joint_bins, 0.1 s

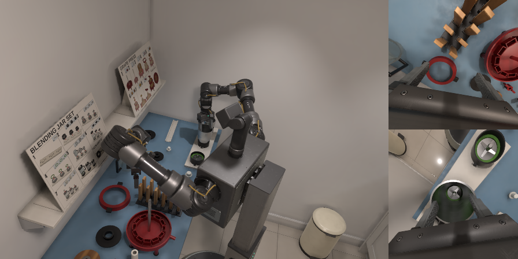R joints 114 58 -127 92 -79 20 142, 458 -492 151, -17 7 -98, 37 93 0, 73. L joints 123 18 -128 114 -53 18 -133, 479 161 202, 0 0 -100, -71 71 0, 110. Torso joints 785. Base. Camera -281 976 1364, 39 -70 -60, -83 -55 10

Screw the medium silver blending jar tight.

130 129 126 128 130 130 139 254 129 128 128 128 128 129 128 255 127 128 128 128
